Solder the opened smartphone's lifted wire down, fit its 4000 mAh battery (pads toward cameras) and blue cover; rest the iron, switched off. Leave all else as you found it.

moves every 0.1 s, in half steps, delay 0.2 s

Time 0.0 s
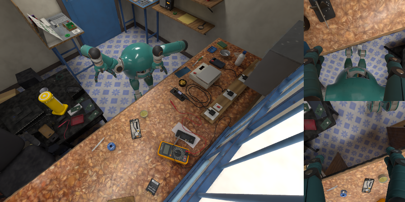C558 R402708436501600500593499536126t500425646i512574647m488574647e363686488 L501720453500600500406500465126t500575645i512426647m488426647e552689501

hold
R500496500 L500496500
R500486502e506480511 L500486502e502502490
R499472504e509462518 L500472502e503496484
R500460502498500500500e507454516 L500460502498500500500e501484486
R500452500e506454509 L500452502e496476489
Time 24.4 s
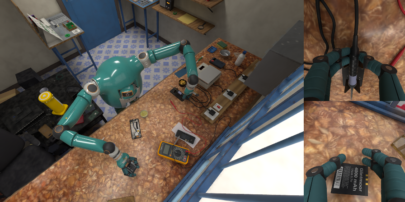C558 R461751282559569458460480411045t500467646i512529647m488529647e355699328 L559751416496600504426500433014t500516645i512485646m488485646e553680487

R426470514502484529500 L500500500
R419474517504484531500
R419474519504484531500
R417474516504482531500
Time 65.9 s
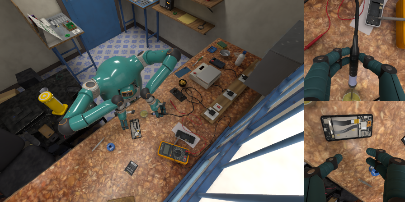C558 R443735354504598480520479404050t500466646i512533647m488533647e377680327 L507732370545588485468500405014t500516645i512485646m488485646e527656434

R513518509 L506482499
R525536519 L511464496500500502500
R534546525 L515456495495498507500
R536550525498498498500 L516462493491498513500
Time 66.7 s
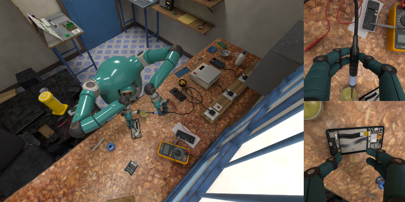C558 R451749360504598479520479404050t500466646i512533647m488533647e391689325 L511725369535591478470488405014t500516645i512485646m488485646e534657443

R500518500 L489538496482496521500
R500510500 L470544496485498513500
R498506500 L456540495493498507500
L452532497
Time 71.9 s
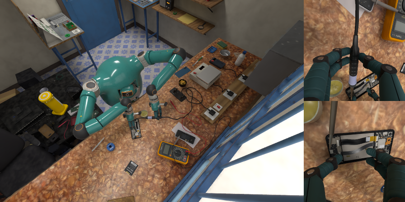C558 R452754361505598479521479404050t500466645i512533647m488533647e392692325 L504733368517592466479469407014t500516645i512485646m488485646e538661446

L583492553515498509500e532510574
Rt500497501 L587512556515498509500e529520567
L587516556515496509500e526522564
L587514556515496509500e521522559
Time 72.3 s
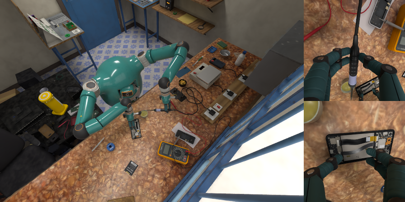C558 R452754361505598480521479404050t500466645i512533647m488533647e392692324 L521729379511596475482477404013t500516645i512485646m488485646e545664462

L587512556515498509500e516520554
L589510556515498509500
L589506556515498509500
L588508558515498509500
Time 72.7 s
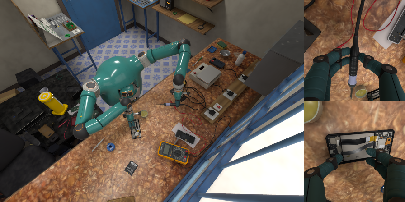C558 R452754361505598479521479404050t500466646i512533647m488533647e392692325 L541732392504599485485486402013t500516645i512485646m488485646e549668475

L589504556515500509500
R500496500 L587504554515500509500
R500480500 L584508549514502511500e503508505
R500460500t500499500 L572520539513508515500
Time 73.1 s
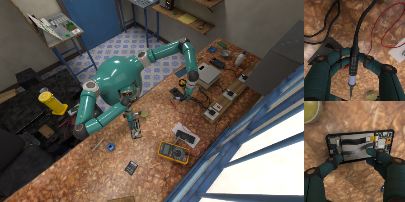C558 R452754361505598480521479404051t500465646i512533647m488533647e392692325 L560733405496600496486495401013t500516645i512486646m488485646e551673482

R500444500t500502500 L551538518510518520500
R500440498 L540552506509522524500
R500446498 L535556501507524526500
R500456500 L525550499506526524500
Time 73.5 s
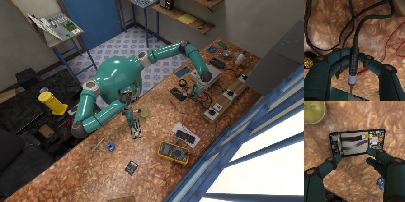C558 R452743361505598479520478404051t500465646i512533647m488533647e391685325 L572741411481598505475501403014t500516645i512486646m488485647e553677476

R500466500t500501499 L506536499505528515500
R500478500 L486520497503532507500
L472506497500536502500
L464500497500536500500
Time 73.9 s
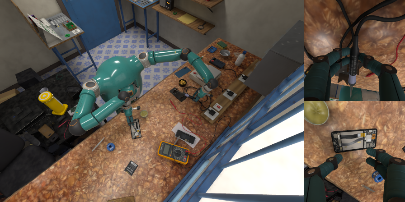C558 R452735361505598479520478404050t500466645i512533647m488533647e390681326 L574749411471595514454499411014t500516645i512486646m488485647e554684468

L464500499500534498500
L462500505497528495500
L465496511493522493500
L471494515491516492500
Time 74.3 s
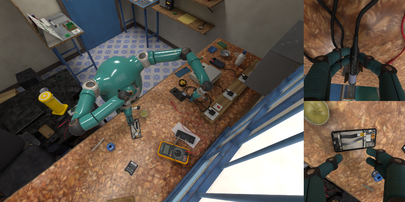C558 R452735361505598479520479404050t500466645i512533647m488533647e390681326 L566749411478596520433500426013t500516645i512485646m488485647e554682470

L477496514493510495500
L488500510496506497500
L495500503
hold
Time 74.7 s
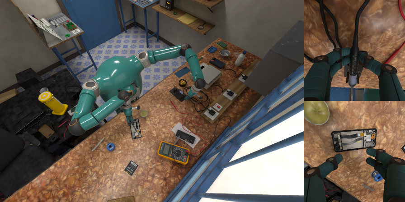C558 R452735361505598479520478405050t500466645i512533647m488533647e390681326 L561748414484597516426500432013t500516645i512485646m488485647e553680477

hold
L496500501498502498500
L491500502495504495500
L489500502491504492500
L487500502488504489500e495486526
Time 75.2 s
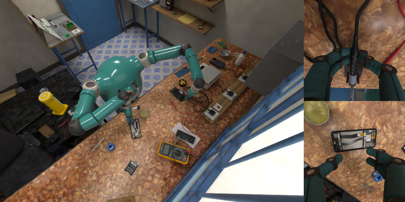C558 R452735361505598479520478404050t500466645i512533647m488533647e390681326 L560748414486598515426500433013t500516645i512485646m488485647e553679478

L489506504488504489500
L491510504489504492500
L493514503493502495500
L496512501495500497500
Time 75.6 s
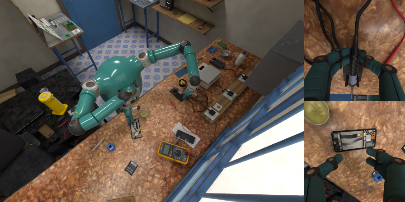C558 R452735361505598479520478405050t500466645i512533647m488533647e390681326 L558749414494600507424500436013t500516645i512485646m488485647e552678484

hold
hold
hold
L500502500t500481492i500516494m500516493
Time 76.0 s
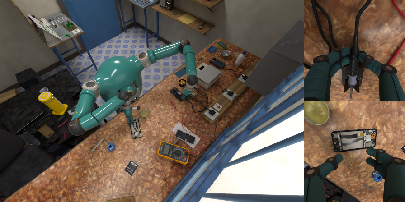C558 R452735361505598479520478404050t500466645i512533647m488533647e390681326 L557751415496600504423500436013t500516645i512485646m488485647e552678486

Lt500494498i500506498m500506498
Lt500501500i500499500m500499500
Lt500502500i500498500m500498500
Lt500503500i500497500m500497500
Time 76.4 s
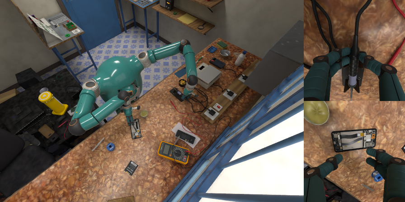C558 R452735361505598479520478405050t500466645i512533647m488533647e390681326 L557751415496600504423499436015t500517645i512485647m488484647e552678486

L500500500500500498500t500504500i500496500m500496500
Lt500512500i500487500m500487500
Lt500514500i500485500m500485500
Lm500488500
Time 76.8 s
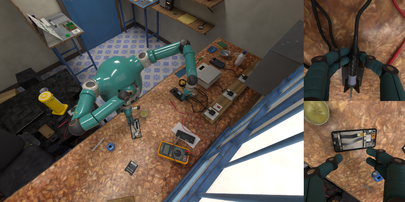C558 R452735361505598479520479404050t500466645i512533647m488533647e390681326 L557751415497600504423500436023t500521645i512481647m488480647e552678486

hold
hold
Lt500501500
hold
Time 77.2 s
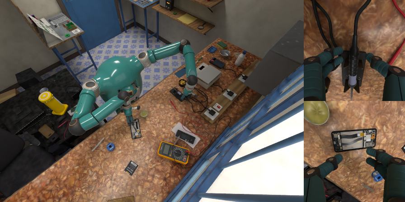C558 R452735361505598479520478405050t500466645i512533647m488533647e390681326 L557751415497600504423500436049t500533645i512467647m488467647e552678486

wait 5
L500496500
L500490500
L500482500
L500474500
L500470500
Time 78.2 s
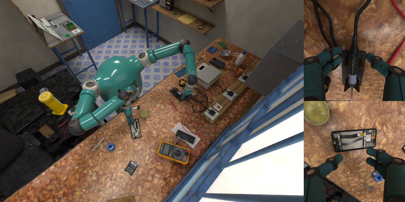C558 R452735361505598479520478404050t500466645i512533647m488533647e390681326 L557749415497600504423500436050t500534645i512467647m488467647e552678486

L500468500
L500472500
L500484500
hold
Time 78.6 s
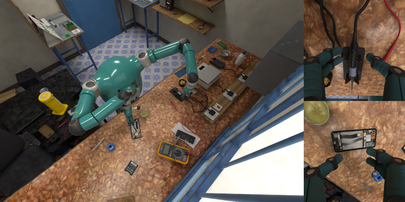C558 R452735361505598479520478405050t500466645i512533647m488533647e390681326 L557743415497600504423500436050t500534645i512467647m488467647e552676487

hold
Rt500499500
Rt500494502i500506501m500506501
Rt500480504i500518503m500518503
Rt500469503i500533502m500533502
Rt500465499i500534499m500534499
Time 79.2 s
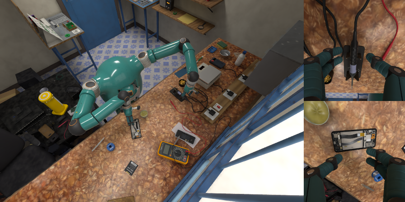C558 R452735361505598479520478404055t500463646i512535647m488535647e390681326 L557741415497600504423500436050t500534645i512467647m488467647e552676487

Rt500477497i500522497m500522497
Rt500487496i500513497m500513497
Rt500494497
Rt500497499
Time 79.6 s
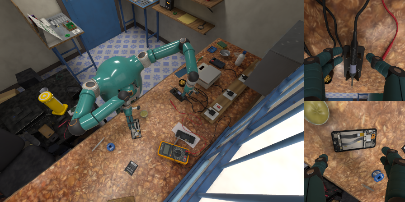C558 R452735361505598479520478404124t500428647i512569648m488569648e390681326 L557742415497600504423500436050t500534645i512467647m488467647e552676487

R500500498502502500500t500504500i500496500m500496500 L502498498
R500500490504508499500t500513500i500488500m500488500 L517488495495498497500
R500500480508516500500 L536476493487498491500
R502502472510524500500t500510499i500490499m500490499 L555466489483496484500
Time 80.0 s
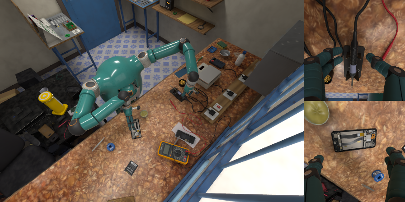C558 R452735360504598480519479404126t500427646i512571647m488572647e389682326 L558741415497600504423500436050t500534645i512467647m488467647e551676487

R502502468512530500500t500507499i500490499m500490499 L572460486480494480500
R501502464515532499500t500506500i500489500m500489500 L581464483480494476500
R500500461515532499500t500506500i500488500m500488500 L583472484483494472500
R500500461515532499500t500506501i500487499m500488499e478502500 L581488483488492469500
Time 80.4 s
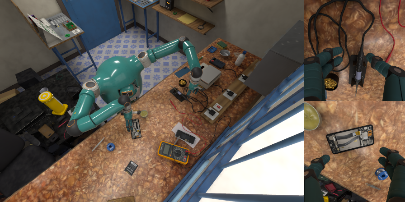C558 R452735354501599488500488401100t500440645i512557646m488557647e385684326 L572733412510599490426501433050t500534645i512467647m488467647e551675491

R501502464515532499500t500507500i500488495m500488495e480500500 L579500483493490466500e502498490
R502502462510534500500t500508500i500493496 L578508485494488466500e503502484
R502500462504534501500t500508500i500495494m500494494 L579506483495490464500e503504484
R502500462502534500500t500509496 L578510485495490464500
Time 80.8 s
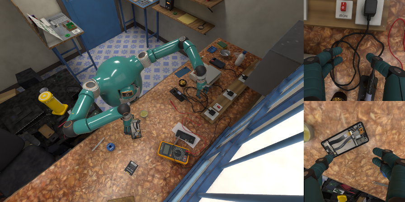C558 R453736346500600499475499403077t500448646i512542644m488542644e380684325 L590731408533593484432512428050t500534645i512467647m488467647e551675489

R502498462500536500500t500509492 L578510485495490464500
R500502461500536500500t500504500i500495498m500496498 L576514485494490466500
R500500459498536500500t500500499i500500499m500501500 L573512484494490466500
R502500460498536500500t500503500i500498500m500499500 L558524485497492475500
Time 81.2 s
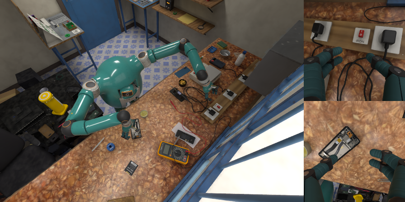C558 R453736338500600501450500414063t500459641i512538639m488538639e379684326 L609733405557580485443526422050t500534645i512467647m488467647e552678484

R502500462500534500500t500510497i500495499m500495499 L540536483497496485500
R502500462500534500500t500502498i500500501m500499500 L525538485498498491500
R500502461500536500500t500499497i500502500m500502500 L514534489
R500502461500536500500i500504501 L503528495
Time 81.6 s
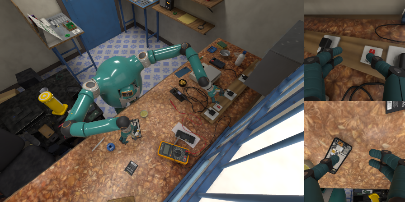C558 R453736329500600501428500430054t500464641i512535639m488535639e378685326 L621738401570570486451532419050t500534645i512467647m488467647e554682478

R502502462498536500500 L500522500
R502504462498536500500 L498516500
R502506462500536500500i500501500 L500514500
R502506460500534500500
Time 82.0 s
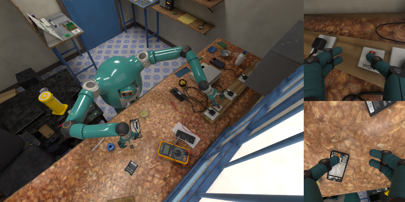C558 R454736320500600500412500453060t500461638i512538639m488538639e379685325 L622743400571569485452532418049t500533645i512467647m488467647e554684476

R502506460500534500500 L502512502t500503501
R502506462500536500500 Lt500504501
R503506462500536500500 Lt500505501
R504504460498536500500 Lt500506501
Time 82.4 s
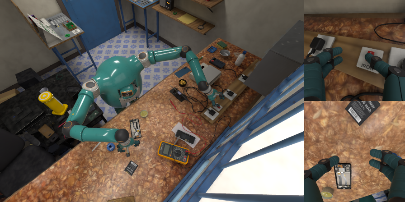C558 R454737311500600501402500479060t500461638i512538639m488538639e380686325 L621744399571569484452531418047t500531645i512467647m488467647e555685476

R504504460498536502500
R504504460500534502500 Lt500507502
R502506460500534500500 Lt500507502
R502508460498536500500 Lt500508502
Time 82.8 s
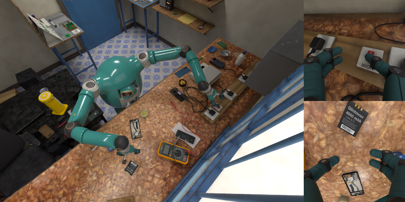C558 R454739302500600501400500506061t500461638i512538639m488538639e384687325 L621744400571569484452531418047t500531645i512467647m488467647e555685477

R502510462498536500500
R503512462500534500500 Lt500508502
R503512464500532500500 Lt500509501
R504510468500528500500
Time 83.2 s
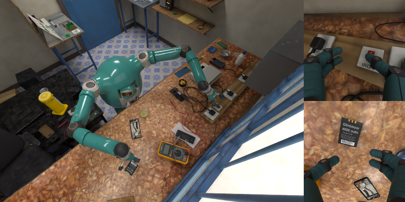C558 R454741294500600500406500533061t500461638i512538639m488538639e387689325 L621744400571569485452531418048t500532645i512467647m488467647e555684477

R503508474498522500500 Lt500509501
R504506480498516500500 Lt500509501
R501504486500512500500 Lt500510502
R502502492
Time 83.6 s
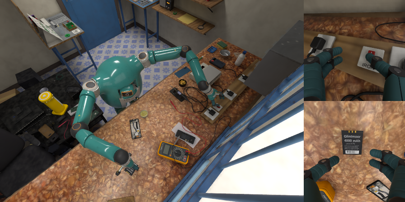C558 R455743287500600500414500551061t500461638i512538639m488538639e390690325 L621744400571569485452531418049t500533645i512467647m488467647e555684477

R503502496500502500500
L502512498t500510501
hold
Lt500510501
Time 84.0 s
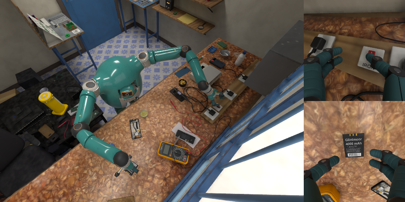C558 R455743286500600500416500555061t500461638i512538639m488538639e391690325 L621744400571569485452531418050t500534645i512467647m488467647e555684477

hold
Lt500511501
hold
hold
R505500497
Lt500511501
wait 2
R501526496 L495488503e498486502
R499552496e497514495 L490462510
